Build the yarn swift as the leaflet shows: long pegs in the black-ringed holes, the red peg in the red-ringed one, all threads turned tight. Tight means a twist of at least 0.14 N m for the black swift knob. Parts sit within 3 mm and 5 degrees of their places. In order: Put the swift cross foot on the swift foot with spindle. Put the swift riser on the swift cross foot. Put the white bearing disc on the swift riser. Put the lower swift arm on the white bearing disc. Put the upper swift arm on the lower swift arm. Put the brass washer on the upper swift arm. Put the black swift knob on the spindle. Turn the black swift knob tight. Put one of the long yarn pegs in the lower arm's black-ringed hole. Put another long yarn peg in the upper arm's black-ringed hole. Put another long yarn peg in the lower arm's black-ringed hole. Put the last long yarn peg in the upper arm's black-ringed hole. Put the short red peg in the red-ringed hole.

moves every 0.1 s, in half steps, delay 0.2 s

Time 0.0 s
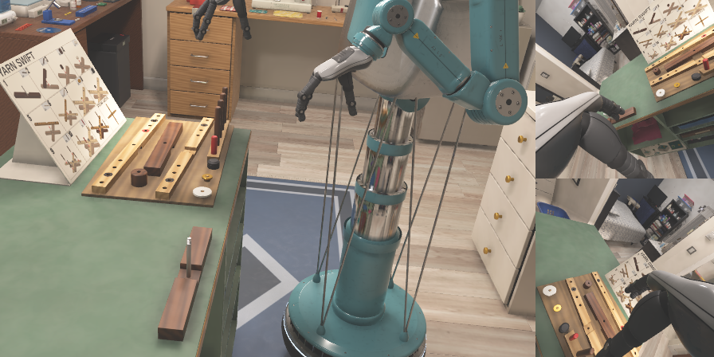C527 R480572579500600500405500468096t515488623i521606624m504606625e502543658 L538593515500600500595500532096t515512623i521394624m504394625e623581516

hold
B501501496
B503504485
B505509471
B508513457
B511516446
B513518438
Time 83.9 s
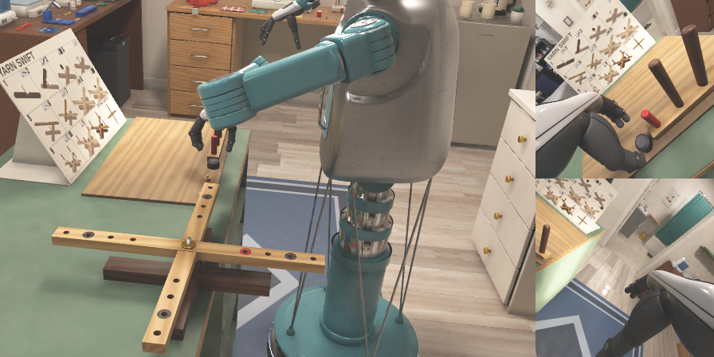C527 R520602697500600500402500520096t515488623i521606624m504606625e611527700 L478639568500600500600500494057t516489625i524417626m507418625e488583495

L499514498t500494500i500504500m500505500
L497528499
L498540501i500504500m500505500
L498542501t500495500i500505500m500505500
L500538500t499496500i500505500m500505500
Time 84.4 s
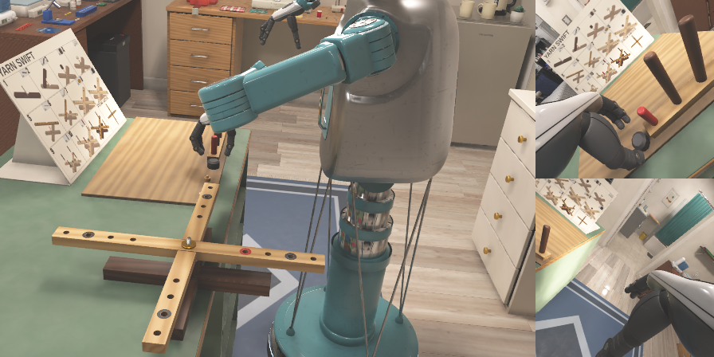C527 R520602697500600500402500520096t515488623i521606624m504606625e611527700 L478644568500600500600500494048t516484625i524421626m507422625e489586495

L500528500t499496500i500506500m500505500
Lt500495500i500506500m500505500
L500504500t500495500i500507500m500505500
Lt500494500i500507500m500505500
Lt500494500i500507500m500505500
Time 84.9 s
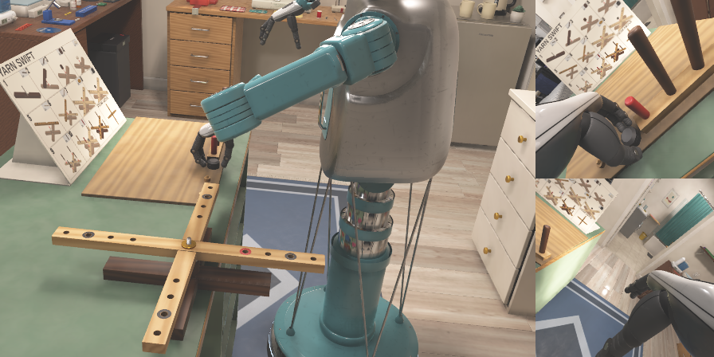C527 R520602697500600500402500520096t515488623i521606624m504606625e611527700 L478650568500600500600500493033t515477625i524430626m507430625e490589495

Lt500494500i500507500m500505500
Lt500496499i500503499m500501499
Lt501489497i499505498m500503498
Lt501483495i499507497m499506497
Lt502482495i499509498m499507498
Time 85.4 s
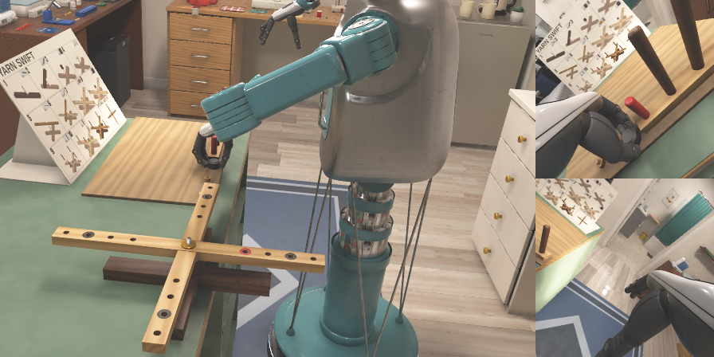C527 R520602697500600500402500520096t515488623i521606624m504606625e611527700 L478650568500600500600500493026t515475625i524434626m507433625e490589495

L500490500i499510497m499508497
L499470498
L493454481e496468476
L487448451e508454444
L482452424500502500500e527450414
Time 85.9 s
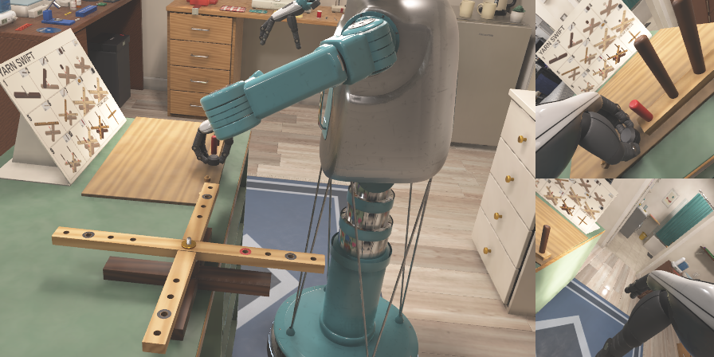C527 R520602697500600500402500520096t515488623i521606624m504606625e611527700 L477645566500600500600500493024t515473625i524435625m506434625e490586493

L478456406e546448395
L477460398500502500500e563448389
L475462399500504500500e576448397
L476464396e588452406
L482466394500502500500e599458414
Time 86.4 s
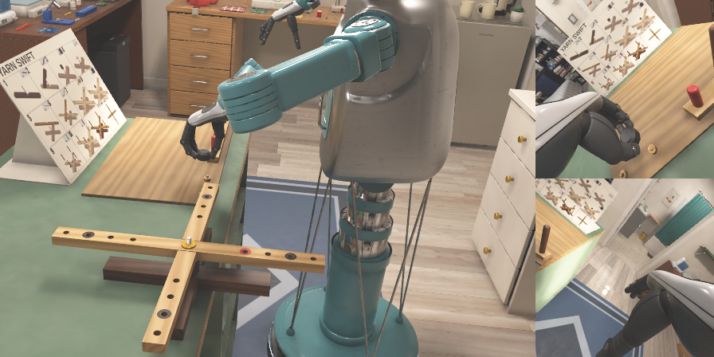C527 R520602697500600500402500520096t515488623i521606624m504606625e611527700 L472633542500600500600500491024t515473625i524435625m506434625e503572468

L488470392500502500500e606460427
L490474391500502500500
L495478389500502500500
L499482388500502500500
L503486389500502500500
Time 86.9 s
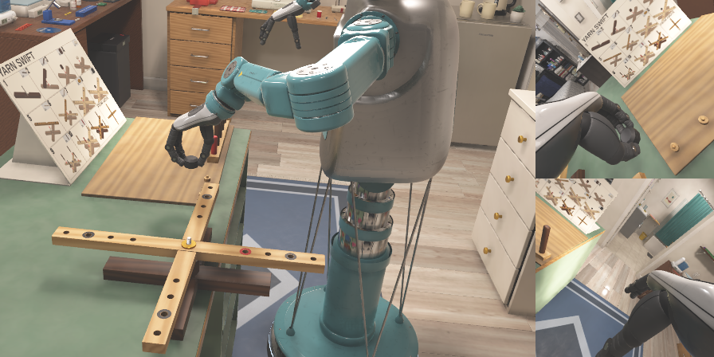C527 R520602697500600500402500520096t515488623i521606624m504606625e611527700 L469626514500600500599500489024t515473625i524435625m506434625e531562449

L505488388500502500500
L509490387500504500500
L512492388e580482498
L514494387498504501500e566486502
L516496388e559488505
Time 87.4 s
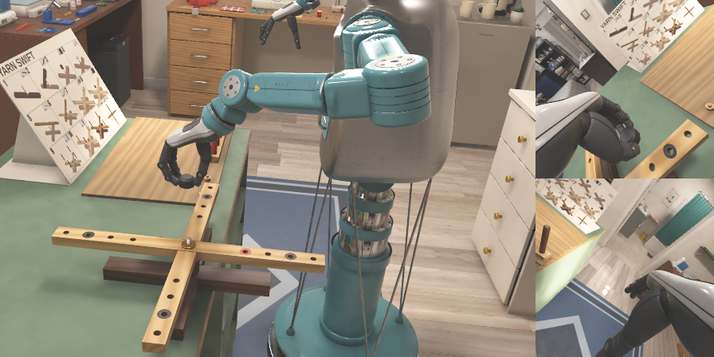C527 R520602697500600500402500520096t515488623i521606624m504606625e611527700 L471623484500600501599500486024t515473625i524435625m506434625e556556446

L517496392500504500500e544490506
L515498397e535494505
L515498414e520500504
L513500440497502499500
L507500466
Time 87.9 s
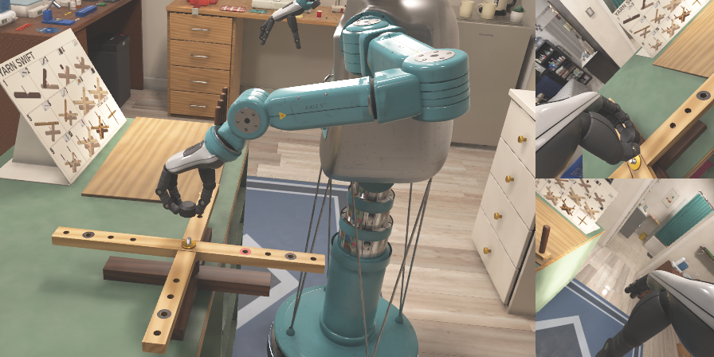C527 R520602697500600500402500520096t515488623i521606624m504606625e611527700 L475622457500600501599501484024t515473625i524435625m506434625e568555447

hold
hold
hold
L500512500500502500500
L500522500
